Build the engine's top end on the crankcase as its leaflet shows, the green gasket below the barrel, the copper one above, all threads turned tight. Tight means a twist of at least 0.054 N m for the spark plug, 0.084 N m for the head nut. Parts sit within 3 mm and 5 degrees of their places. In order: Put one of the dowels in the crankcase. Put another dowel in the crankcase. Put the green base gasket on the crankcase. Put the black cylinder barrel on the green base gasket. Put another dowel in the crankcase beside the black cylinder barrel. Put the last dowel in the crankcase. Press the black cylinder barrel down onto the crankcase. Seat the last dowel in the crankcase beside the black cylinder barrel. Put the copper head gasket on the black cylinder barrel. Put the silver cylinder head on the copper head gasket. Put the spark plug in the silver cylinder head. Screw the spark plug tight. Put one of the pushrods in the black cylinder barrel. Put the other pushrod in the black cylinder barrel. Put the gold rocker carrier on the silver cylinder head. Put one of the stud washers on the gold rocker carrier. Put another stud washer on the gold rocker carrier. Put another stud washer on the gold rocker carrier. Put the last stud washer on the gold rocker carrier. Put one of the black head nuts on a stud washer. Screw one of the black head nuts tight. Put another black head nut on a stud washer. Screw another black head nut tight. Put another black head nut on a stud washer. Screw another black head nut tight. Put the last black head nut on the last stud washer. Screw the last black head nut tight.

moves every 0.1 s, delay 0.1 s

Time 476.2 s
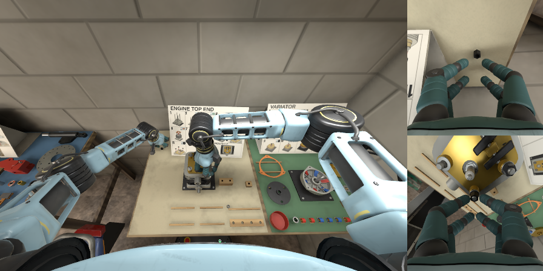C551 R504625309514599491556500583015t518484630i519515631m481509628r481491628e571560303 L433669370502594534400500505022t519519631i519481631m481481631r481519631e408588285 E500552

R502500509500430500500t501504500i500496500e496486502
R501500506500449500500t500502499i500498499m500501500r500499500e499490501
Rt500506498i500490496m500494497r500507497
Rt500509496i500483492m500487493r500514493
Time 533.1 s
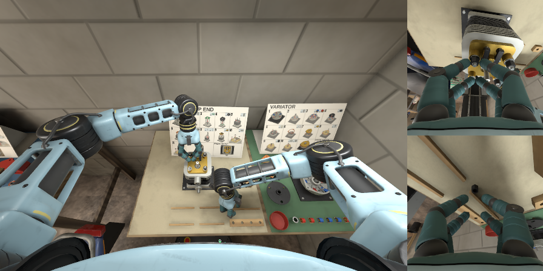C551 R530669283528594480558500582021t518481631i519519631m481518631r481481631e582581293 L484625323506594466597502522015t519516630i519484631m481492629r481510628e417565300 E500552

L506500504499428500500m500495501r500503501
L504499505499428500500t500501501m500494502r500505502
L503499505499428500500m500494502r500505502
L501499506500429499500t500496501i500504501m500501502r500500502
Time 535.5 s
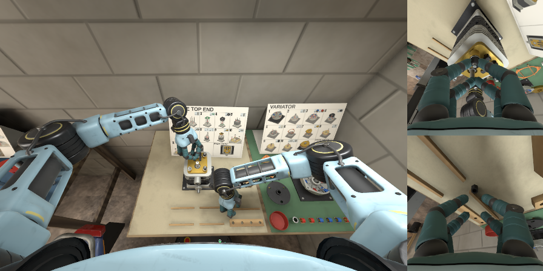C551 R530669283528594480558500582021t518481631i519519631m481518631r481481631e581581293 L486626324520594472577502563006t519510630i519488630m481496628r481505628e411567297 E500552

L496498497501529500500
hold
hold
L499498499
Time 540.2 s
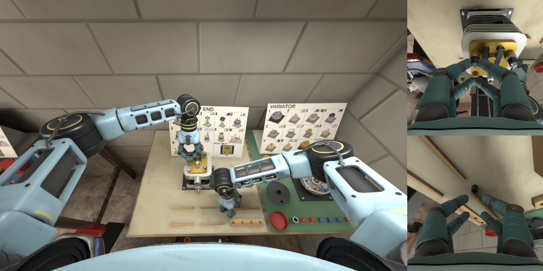C551 R530669283528594480558500582021t518481631i519519631m481518631r481481631e582581293 L483625323498594465600502499006t519511630i519488631m481495628r481505628e420565301 E500552

Lt501502500i500498500m500498500r500502500
Lt500504500i500496500m500496500r500504500
Lt500503500
L500499499
Lm500497501r500503501
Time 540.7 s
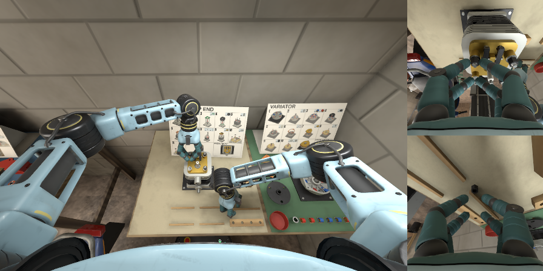C551 R530669283528594480558500582021t518481631i519519631m481518631r481481631e582581293 L483625323498594465600502499014t520515630i519484631m481491628r481509628e420564301 E500552

Lt499501501i500499500m500495502r500506502
Lt499502501i500499500m500494502r500507502
Lm500494502r500506502
Li500499500r500504502
Lm500497501r500503501
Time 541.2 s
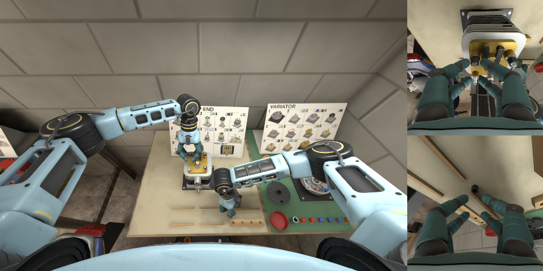C551 R530669283528594480558500582021t518481631i519519631m481518631r481481631e582581293 L483625323498594465600502499017t519516631i519483631m481486630r481514630e420564301 E500552

Lm500498501
Lt499501500
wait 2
L501500499500488500500t500496500i500505500m500505500r500495500
L502500499500478500500
L502500499500478500500t500496500i500505500m500505500
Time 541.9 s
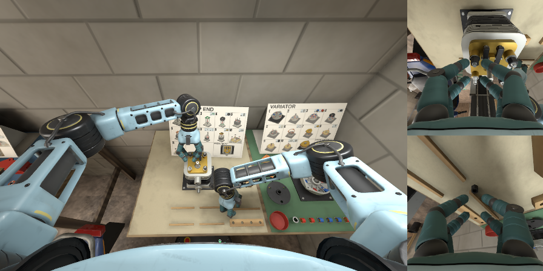C551 R530669283528594480558500582021t518481631i519519631m481518631r481481631e582581293 L483625323499594465600502502018t518517631i519483631m481483631r481517631e420564301 E500552

L501499499t500496500m500505500r500495500
Lt500499500i500502499m500501500r500499500
Lt500495498i500509496m500507497r500493497
Lt500491495i500516492m500513493r500487493
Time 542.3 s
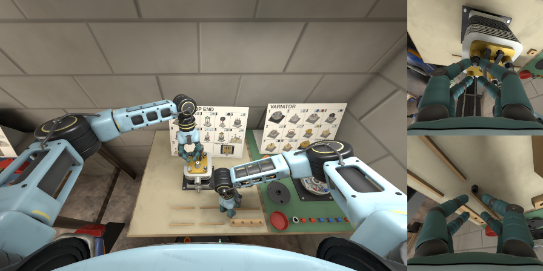C551 R530669283528594480558500582021t518481631i519519631m481518631r481481631e582581293 L484625323505594466598502521011t518513631i519486632m481489631r481511631e418565300 E500552

Lt500488494i500520490m500517491r500483491
Lm500513493r500487493
Lt500489496m500512494r500488494
Li500519491
hold
L500498499
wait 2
Lt500482491i500530483m500522487r500478487
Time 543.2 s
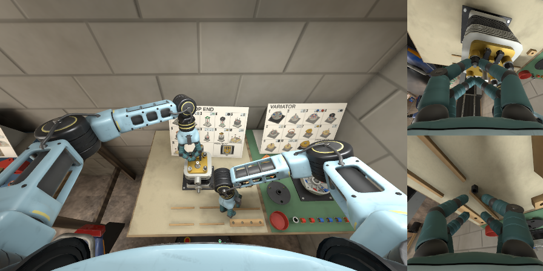C551 R530669283528594480558500582021t518481631i519519631m481518631r481481631e582581293 L484625323505594465598502521007t518511630i519488630m481495628r481505628e418565300 E500552

Lt500473483i500541469m500533474r500467474
L499498499501507500500t500472482i500542468m500534473r500466473
L498498499501519500500
L497498499501529500500
L496498499500535500500
L497498499500530500500
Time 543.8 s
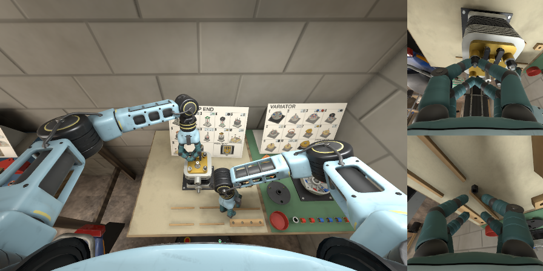C551 R530669283528594480558500582021t518481631i519519631m481518631r481481631e582581293 L483625323500594465600502505006t519510629i519488631m481495628r481505628e420565301 E500552

L498498500500519500500
Lt499474484i500542466m500534472
hold
L499498500501502500500
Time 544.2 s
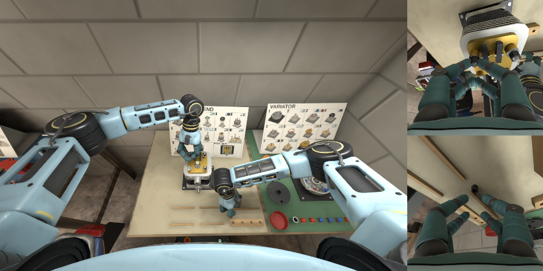C551 R530669283528594480558500582021t518481631i519519631m481518631r481481631e582581293 L482625323491594466598502479006t520510629i519488631m481495628r481505628e423564302 E500552

L499498500501501500500
hold
hold
Lt499486493i500525486m500519488r500481488
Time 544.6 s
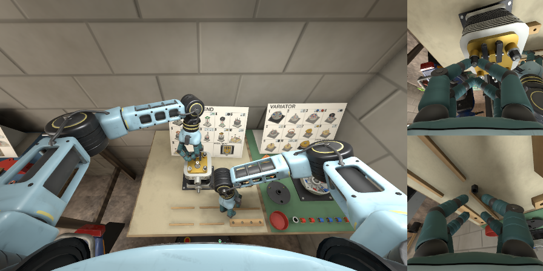C551 R530669283528594480558500582021t518481631i519519631m481518631r481481631e582581293 L482625323490594467597502478006t520510629i519488631m481495628r481505628e423564302 E500552

Lt500499500i500499500m500501500r500501500
Lt500502500i500498500m500498500r500502500
Lt500503500i500496500m500496500r500503500
hold
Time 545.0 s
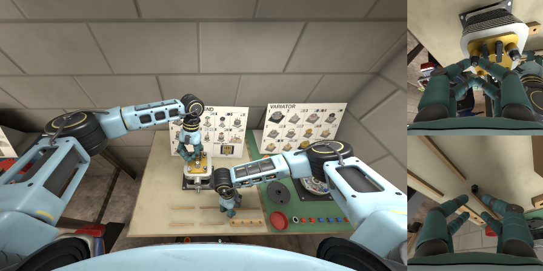C551 R530669283528594480558500582021t518481631i519519631m481518631r481481631e582581293 L482625323490594467597502478010t520512630i519486631m481494629r481507628e423564302 E500552

hold
L500500498t500501500r500501500
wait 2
Li500499500m500495502r500505502
Lt499502501m500494502r500507502
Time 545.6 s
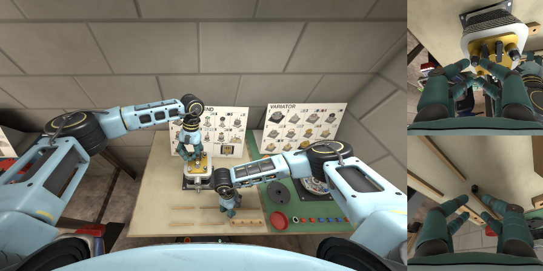C551 R530669283528594480558500582021t518481631i519519631m481518631r481481631e582581293 L482625323490594467597502478015t520515630i519483631m481491628r481509628e423564302 E500552

Lm500493502r500507502
Lt499502501r500505502
Lm500497501r500503501
Lt500501501m500498501r500502501
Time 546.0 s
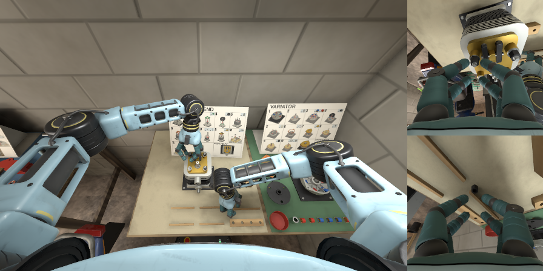C551 R530669283528594480558500582021t518481631i519519631m481518631r481481631e582581293 L482625323490594467597502478017t519516630i519482631m481485630r481515630e423564302 E500552

hold
hold
Lr500501500
hold
L499500499
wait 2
L502500498500483500500t500494500i500505500m500505500r500495500
L503500498500469500500
L503500498500470500500t500494500i500505500
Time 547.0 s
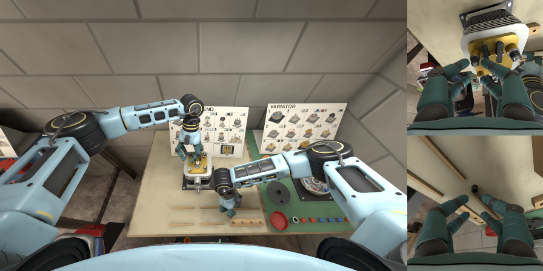C551 R530669283528594480558500582021t518481631i519519631m481518631r481481631e582581293 L482625323492594467598502482017t519516631i519483631m481483631r481517631e422564302 E500552

Lt500496500i500505500m500505500r500495500
Lt500496498i500505498m500504498r500496498
L500499499t500491495i500512494m500511495r500489495
Lt500486493i500519491m500516492r500484492
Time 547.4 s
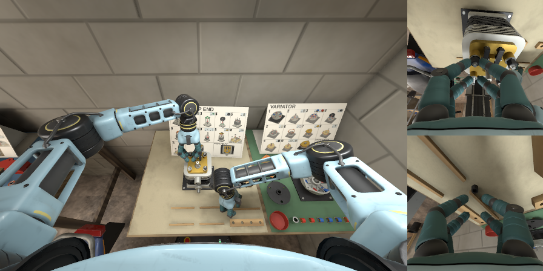C551 R530669283528594480558500582021t518481631i519519631m481518631r481481631e582581293 L483625323500594466600502507010t519512632i519487632m481489631r481511631e419565301 E500552

Li500519491m500514493
Li500519491
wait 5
Lt500480490i500530483m500522487r500478487
Lt500471482i500541469m500533474r500467474
L498498499500507500500t500470481i500541468m500533473r500467473
L497498499500521500500m500533473r500467473
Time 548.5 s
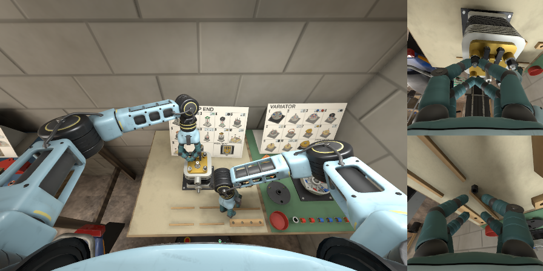C551 R530669283528594480558500582021t518481631i519519631m481518631r481481631e582581293 L483625323500594465600502508006t519511631i519488631m481495628r481505628e419565301 E500552

L496498500500533500500i500541468
L495498500501538500500i500541467
L496498500501532500500
hold
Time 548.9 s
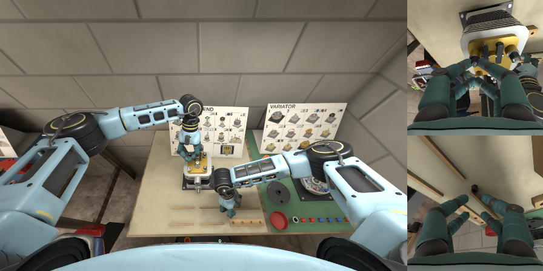C551 R530669283528594480558500582021t518481631i519519631m481518631r481481631e581581293 L482625323491594466598502479006t520510630i519488631m481496628r481505628e422564302 E500552

L498498500500509500500
hold
hold
hold
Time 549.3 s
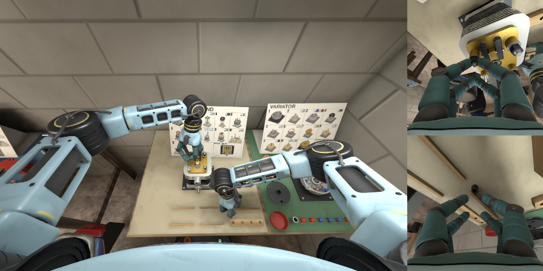C551 R530669283528594480558500582021t518481631i519519631m481518631r481481631e581581293 L481625323485594469593502462006t520510630i519488631m481496628r481505628e424563302 E500552

Lt498477487i500534477m500527481r500473481
Lt499492497i500513495m500510495r500490495
Lt500501500i500499500m500499500r500501500
Lt500503500i500497500m500497500r500503500
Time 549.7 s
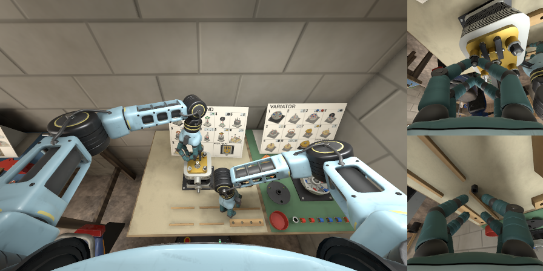C551 R530669283528594480558500582021t518481631i519519631m481518631r481481631e581581293 L481625323485594469592502462007t520511630i519488631m481495628r481505628e424563302 E500552

Lt500504500i500496500m500496500r500504500
hold
L500500499
Lm500497501r500503501
